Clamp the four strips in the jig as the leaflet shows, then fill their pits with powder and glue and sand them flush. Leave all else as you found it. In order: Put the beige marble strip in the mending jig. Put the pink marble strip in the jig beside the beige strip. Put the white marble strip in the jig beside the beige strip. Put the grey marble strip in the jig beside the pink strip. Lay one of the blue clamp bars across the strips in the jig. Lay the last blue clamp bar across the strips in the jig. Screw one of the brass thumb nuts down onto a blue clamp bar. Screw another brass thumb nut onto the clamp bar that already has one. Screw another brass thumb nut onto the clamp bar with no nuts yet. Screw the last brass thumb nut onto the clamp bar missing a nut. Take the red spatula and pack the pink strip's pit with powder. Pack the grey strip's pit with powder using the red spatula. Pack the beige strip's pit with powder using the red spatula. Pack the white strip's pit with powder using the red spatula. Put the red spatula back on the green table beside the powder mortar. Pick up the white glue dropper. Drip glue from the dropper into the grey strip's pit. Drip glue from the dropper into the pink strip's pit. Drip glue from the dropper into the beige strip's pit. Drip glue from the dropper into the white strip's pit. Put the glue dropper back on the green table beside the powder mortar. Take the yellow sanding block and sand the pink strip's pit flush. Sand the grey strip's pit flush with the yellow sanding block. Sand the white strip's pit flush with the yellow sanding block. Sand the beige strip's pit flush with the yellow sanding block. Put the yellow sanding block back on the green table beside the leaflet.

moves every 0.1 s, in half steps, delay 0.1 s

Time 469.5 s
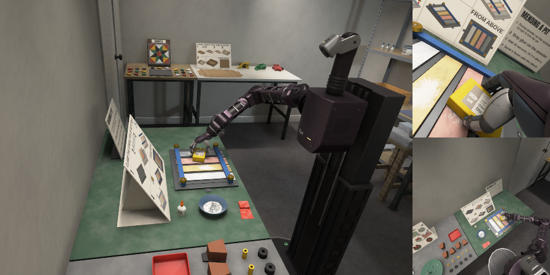C527 R502680549500598482400499494054t518510604i517577606m503575605r489573602l478573592e573615596

R502518498
R551518509
R575520513
R557518510
R504518498
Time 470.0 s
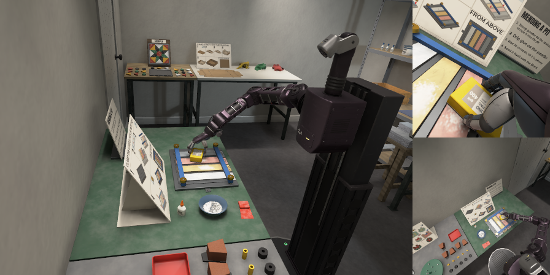C527 R504680549499598482400498494054t519512604i517579606m503577605r489574602l478573592e577613599

R457520490
R431518485
R449520487
R502520498
R549518509
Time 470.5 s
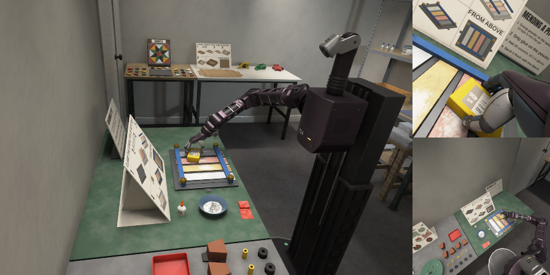C527 R498680548500598482400499494054t519510604i517577606m503575605r489573602l478573592e573616596

R575518513
R557518510
R506520499
R457520490
R431518483
